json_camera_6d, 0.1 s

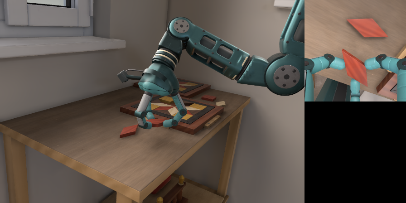R 7 63 684, -8 95 29, 61 -18 77, 39, tips 0 -28 136, 24 14 136, -24 14 136. Base. Camera 308, 8 -95 -30
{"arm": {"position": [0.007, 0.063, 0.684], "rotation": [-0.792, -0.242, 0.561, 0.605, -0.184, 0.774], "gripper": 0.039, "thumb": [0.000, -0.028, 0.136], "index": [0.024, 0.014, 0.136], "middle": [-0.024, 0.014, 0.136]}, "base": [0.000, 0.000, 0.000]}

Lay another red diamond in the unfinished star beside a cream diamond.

{"arm": {"position": [0.019, 0.040, 0.751], "rotation": [-0.506, -0.303, 0.808, 0.858, -0.085, 0.506], "gripper": 0.024, "thumb": [0.000, -0.027, 0.136], "index": [0.021, 0.012, 0.135], "middle": [-0.021, 0.012, 0.135]}, "base": [0.000, 0.000, 0.000]}
